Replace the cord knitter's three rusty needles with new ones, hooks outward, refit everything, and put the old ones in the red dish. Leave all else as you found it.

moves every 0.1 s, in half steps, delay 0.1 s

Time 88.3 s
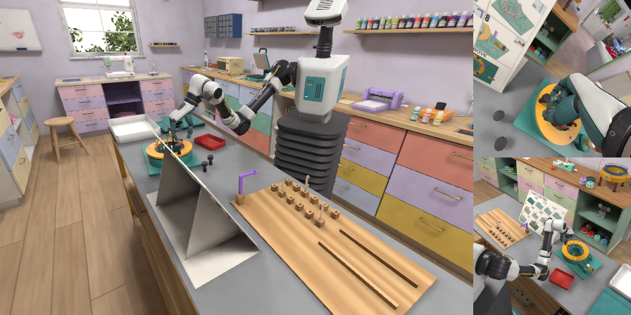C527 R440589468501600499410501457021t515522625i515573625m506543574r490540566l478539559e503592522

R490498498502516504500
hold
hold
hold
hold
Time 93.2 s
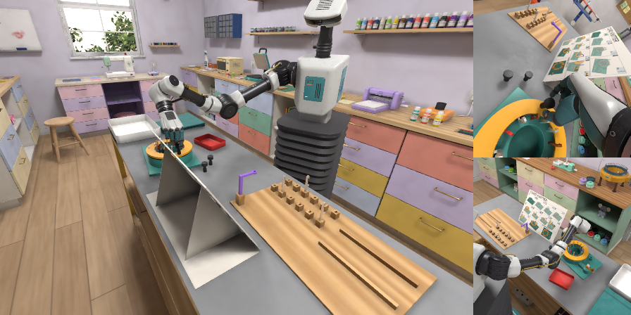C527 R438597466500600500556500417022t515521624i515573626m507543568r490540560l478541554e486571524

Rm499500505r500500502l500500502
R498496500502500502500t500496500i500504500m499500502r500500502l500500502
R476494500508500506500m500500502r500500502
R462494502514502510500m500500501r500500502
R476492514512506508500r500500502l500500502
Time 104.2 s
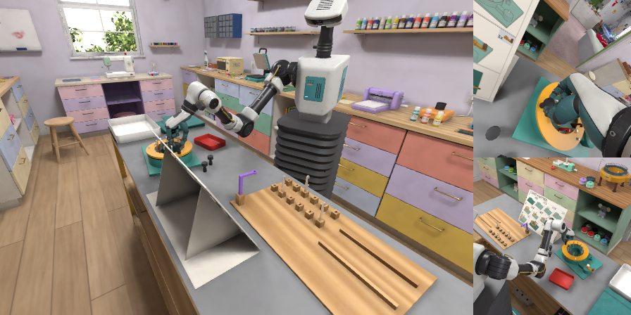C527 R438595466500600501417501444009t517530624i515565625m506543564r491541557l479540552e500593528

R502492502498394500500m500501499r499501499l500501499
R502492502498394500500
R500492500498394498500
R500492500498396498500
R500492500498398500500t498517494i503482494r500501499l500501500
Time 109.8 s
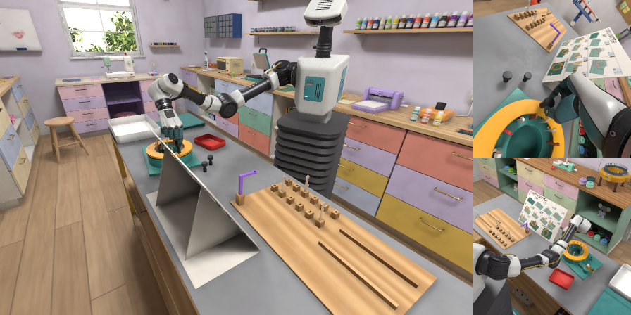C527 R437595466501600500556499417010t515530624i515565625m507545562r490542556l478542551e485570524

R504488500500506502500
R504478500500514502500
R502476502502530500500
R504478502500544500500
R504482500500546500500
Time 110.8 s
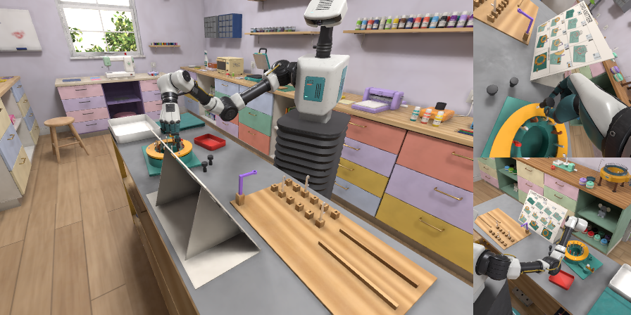C527 R437589466500600500521500402010t515530624i515565625m507545562r490542556l478542551e486577532

R518480504
R536466506502502500500
R572472510502506500500
R604488512500510500500
R624496514500510500500
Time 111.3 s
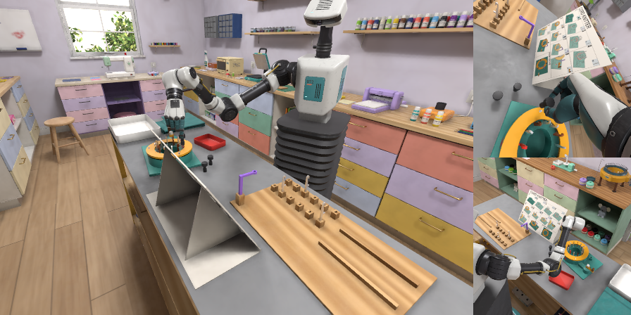C527 R448585467500600500518500402010t515530624i515565625m507545562r490542556l478542551e487582540

R630496514500510500500
R628500514502510498500
R616508512502510498500
R588526508
R556546506500504498500
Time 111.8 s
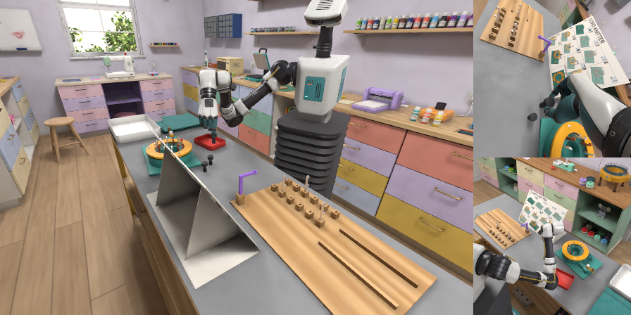C527 R481588471499600501508501400010t515530624i515565625m507545562r490542556l478542551e497594548

R530558502
R512562502
R504564500
R502566500
R504560500
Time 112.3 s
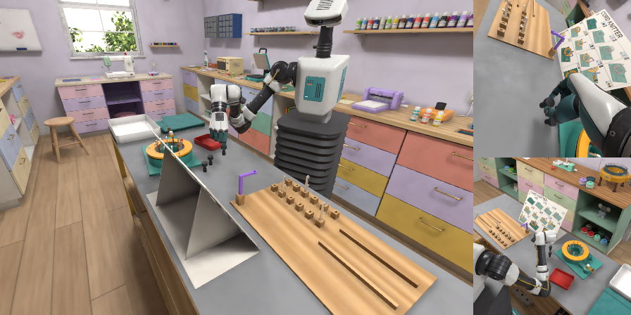C527 R484605471500600501507501400010t515530624i515565625m507545562r490542556l478542551e507604553

R504552500
R502534500
R502518500
R502506500
hold
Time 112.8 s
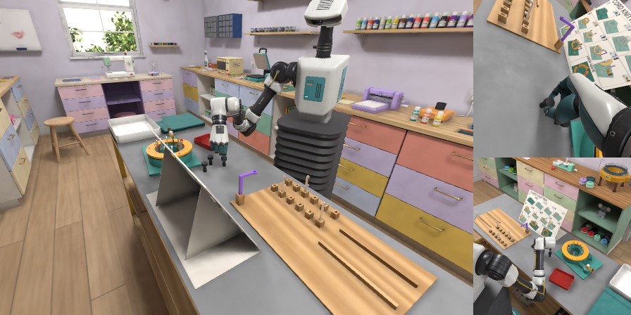C527 R484614471500600501507501400010t515530624i515565625m507545562r490542556l478542551e512607554

hold
hold
R502500500
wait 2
Rt501516495i502485495r500501500
Rt501505499i501495499r500501500
Rt500499500i500501500r500499500
Rt500497500i500503500r500499500
Rt500495500i500505500
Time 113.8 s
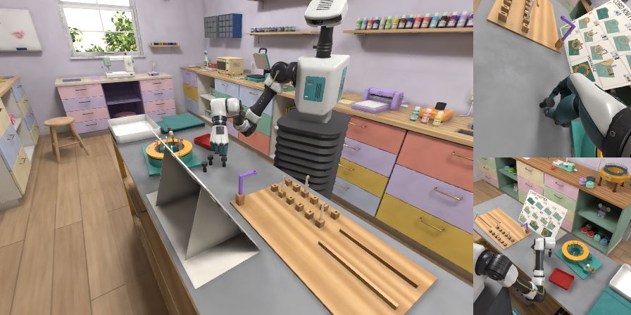C527 R484614471500600501507501400013t515528624i515567625m507545562r490542556l478542551e512607554

Rt500492500i500507500m500499505r500499504l500498504
Rt500494500i500504500m500498507l500499503
Rm500498508r500499507l501498506
Rm500500506l501499502
Rm499500505r500499504l500500502
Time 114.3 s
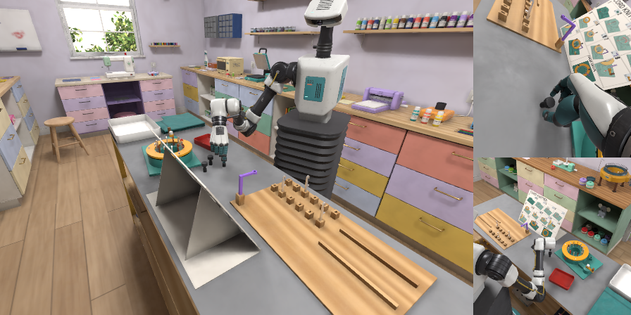C527 R484615471500600501507501400022t515521624i515572625m507543572r490540563l479540556e512607554

Rr500500502l500500502
Rr500500502
Rr500500502
R504494500l500500502
R504478500
R502462500
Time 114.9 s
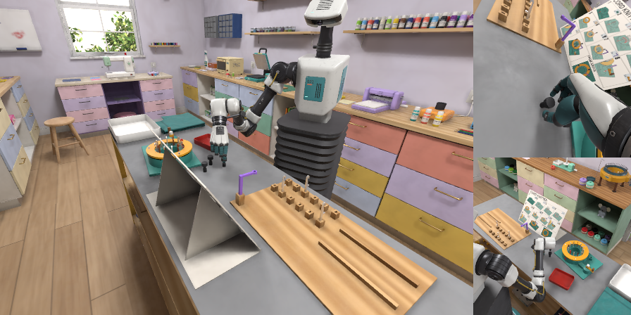C527 R485612471500600501507501400022t515521624i515573625m506543574r490540566l478540559e512607554

R502456500l501499501
R502460500
R502474500
hold
hold
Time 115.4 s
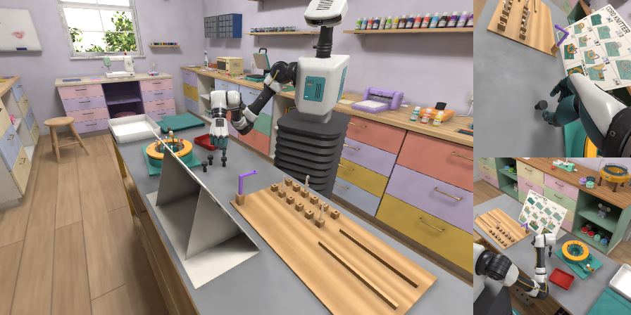C527 R484606471500600501507501400022t515521624i515573625m506543574r490540566l479539560e508604553

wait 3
Rt500497501i500505502m500501505
Rt500487502i502515502m499505522
Rt500475500i505525500m499527543
Rt500472498i505524498m500552545
Rt500479497i503516498m501553528
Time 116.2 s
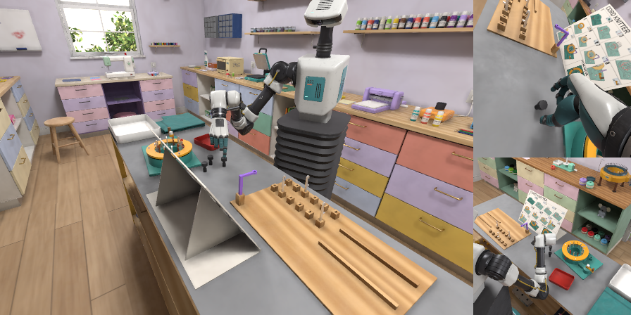C527 R484606471500600501507501400068t515499625i519597626m505566617r490540566l479539560e508604553

Ri504509498m501539508
Rm501518500
hold
R504492500t500505501i501494501m500493500
R502472500t500511502i501488501m500488500
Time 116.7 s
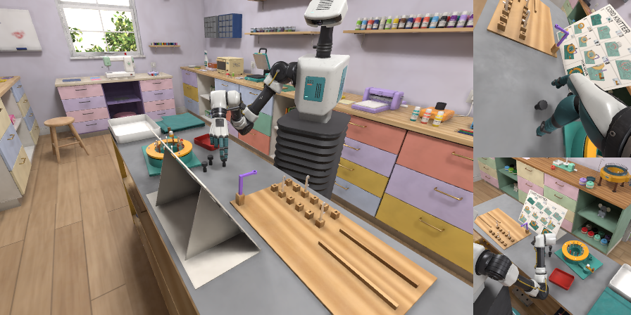C527 R484605471500600501507501400094t515491624i523600626m506601626r490540566l479539560e508604553

R492448498t500515501m500489500
R462440494500498500500t500512500m500488500
R428446488500496500500t500509500i500494499m500488500
R398464484500494500500t500511500i500491500m500488500
R378484480500492500500t500511500i500490500m500490500
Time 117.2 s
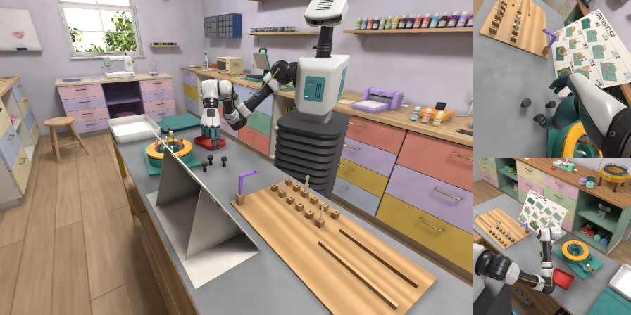C527 R470594469500600501510501401063t515508625i524587626m506584625r490540566l479539560e495593548

R372496480498492502500i500490500m500495500
R372496480498494502500t500502500i500497500m500496500
R386496482498494502500t500498500m500499500
R400496484500494502500t500504499i500498499m500496499r500500499l500500499
R416496486500496504500t500502499m500498499r500501500
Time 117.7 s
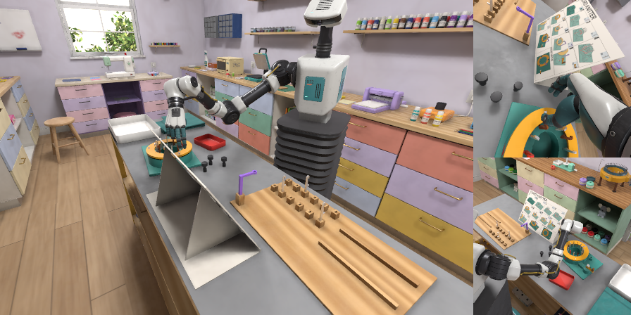C527 R438594464501600500516500401049t515514625i524580626m506577625r490540566l479539560e487579531

R434496490500496504500t501511499i499493499m500495499r500501498l500501498
R456498494t500499500i500499500m500502500r500500501l500500501
R482498498m500502501r500500501l500500501
hold
hold
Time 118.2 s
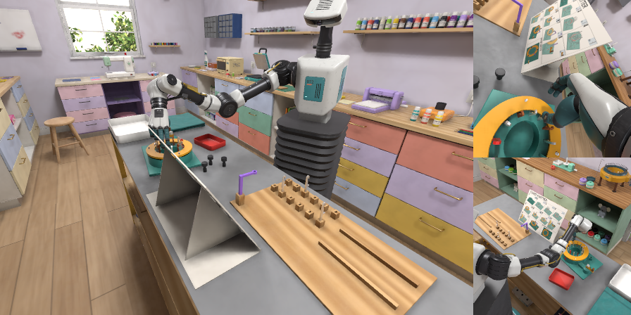C527 R427594462500600500518500402045t515517624i524576625m506577625r490540566l479539560e485569523

Ri500501500
hold
hold
R504516500496500500500
R504534500492500498500
R502546502
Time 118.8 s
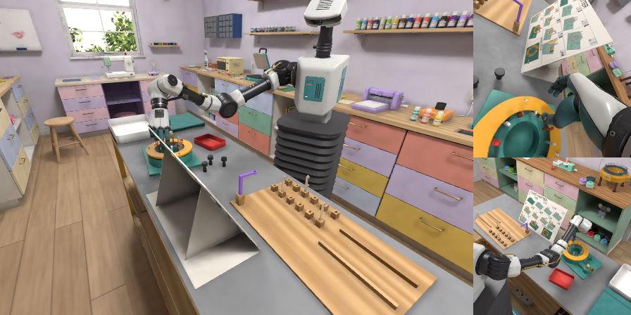C527 R427598462500600498518498402046t515516624i524577625m506577626r490541566l479539560e486572525

R502546502496500500500
R504540502
R504526502
R504510502
R504500502
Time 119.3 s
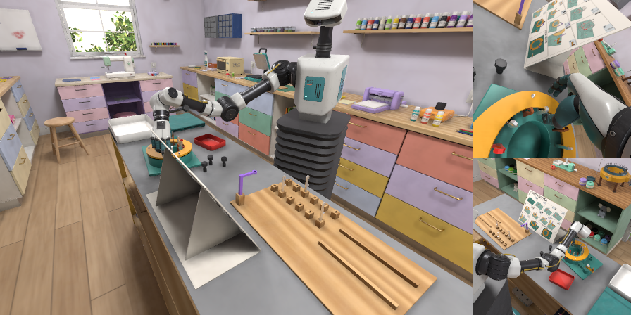C527 R427607462501600496518496402046t515516624i524577625m506577626r490541566l479539560e487575527

hold
Rt500505500i500495500m500495499
hold
Rm500495500
Rt500504500i500496500m500496500
Ri500496500m500496500
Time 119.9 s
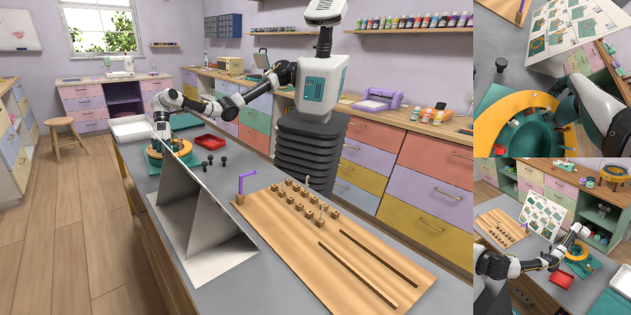C527 R427607462501600496518496402035t515521624i524571625m506571625r490541566l479539560e487575527

Rt500503500i500496500m500498500
Rt500504500i500499500
Rt501516497i499494499m500493498r500500497l500500498
Rt502527492i498488497m500487495l501500497
Rt503530490i498485496m500486494r500500497
Rt503530489i498483495m499484494r500500497l501501497
Rt503530490r500500497
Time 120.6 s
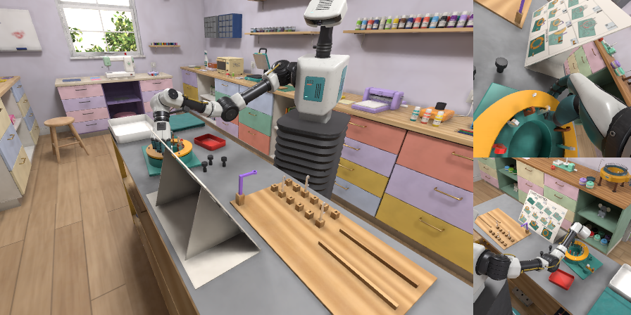C527 R427607462501600496518496402030t515525624i523570625m507570625r490540563l479539557e487575527

Rr500500497l500500498
Rr500500497l500500498
hold
Rr500501497l500501498
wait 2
R502492500504500502500r499501498l500501498
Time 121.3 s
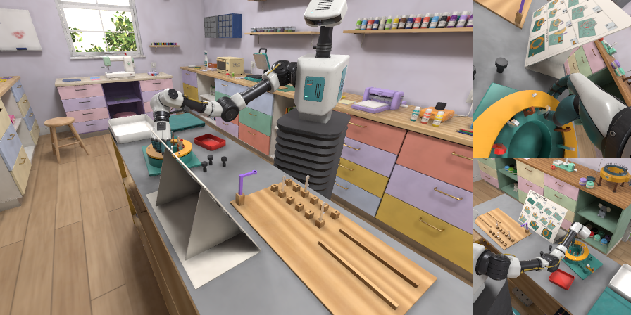C527 R427607462501600496518496402030t515524624i523569625m506569625r491541558l479541553e487575527

R504488500508500502500
R504484500508500502500
R504480500
R504476502
R504474502
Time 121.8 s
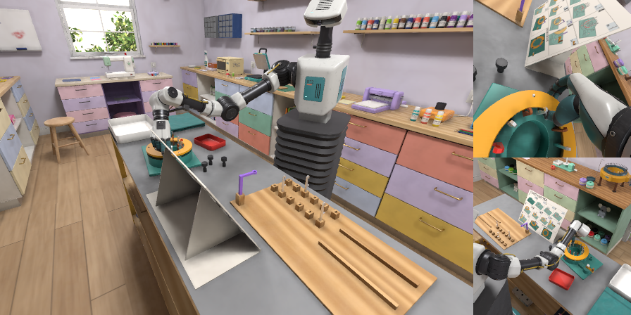C527 R427605462500600501519501402030t515524624i523569625m506569625r490542556l478541551e487574524

R502468502502500500500
R502462500
R504458500
R504460502
R504472502
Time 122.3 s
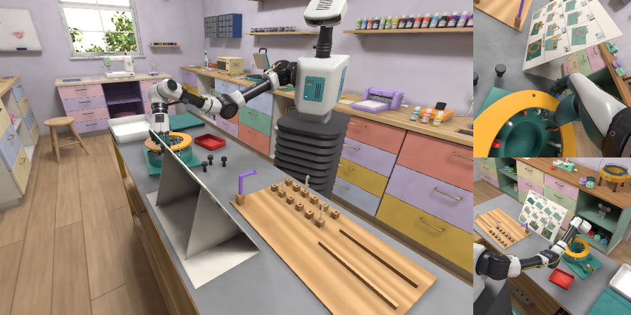C527 R427597462500600501519501402030t515524624i523569625m506569625r490542556l478541551e486570523

hold
hold
R504496502
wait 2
Rt502531489i499485496m500486495r500501500
R504492502
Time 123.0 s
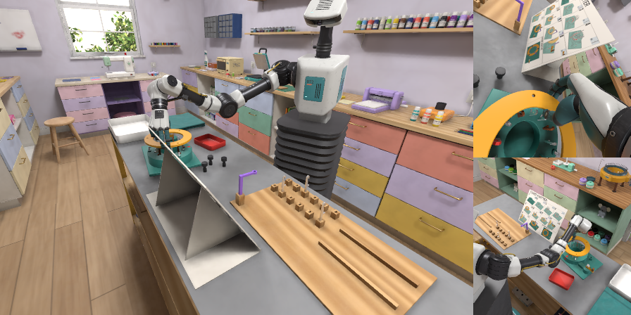C527 R427595462500600501519501402030t515524624i523569625m506569625r490542556l478541551e485570523

R504470502
R504446500
R510424496
R524418488
R554434466
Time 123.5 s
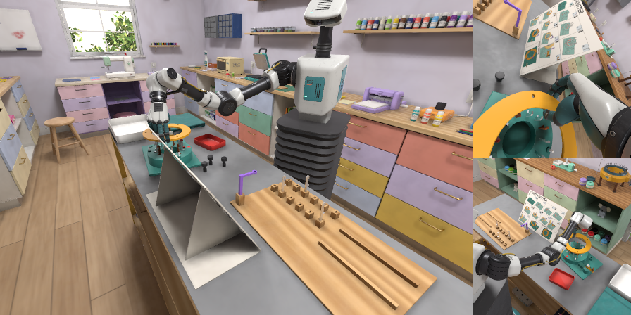C527 R428584462500600501518501402030t515524624i524569625m507569625r490543556l478541551e484565520

R582458446502502500500
R600480432
R604490428502502500500
R604496420
R594496414500502500500
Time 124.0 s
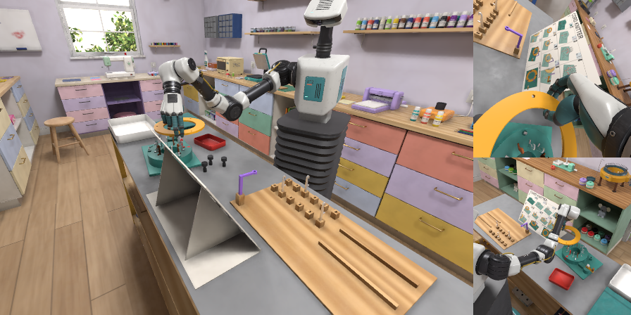C527 R453576443500600502517502401030t515524624i524568625m507569625r490543556l478541551e496573508

R588496406
R584494402502502500500
R580494396
R576494396502502500500
R568496398500502500500
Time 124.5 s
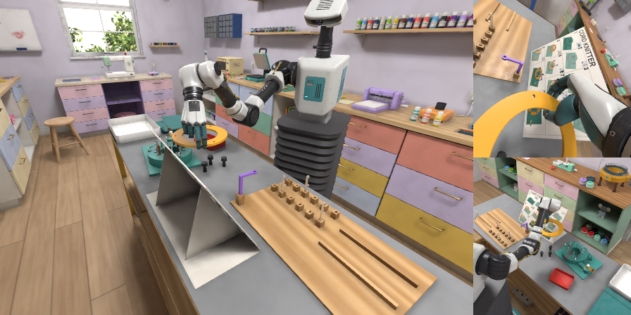C527 R472576419500600502516502401030t515524624i524568625m507569625r490543556l478541551e514568488

R562496404
R548494424
R534494448
R516496476
Rt504531489
